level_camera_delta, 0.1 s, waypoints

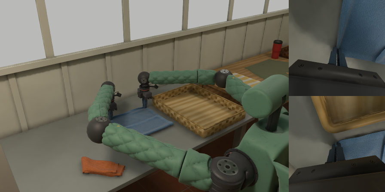R -13 917 1643, 0 100 0, 55 0 -83, 4. L -231 917 1496, 0 100 0, 56 0 -83, 5. Base. Camera 932, -1 46 89, 100 2 0

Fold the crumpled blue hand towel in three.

R528439458500500500496 L528440459500500500495 B500500500
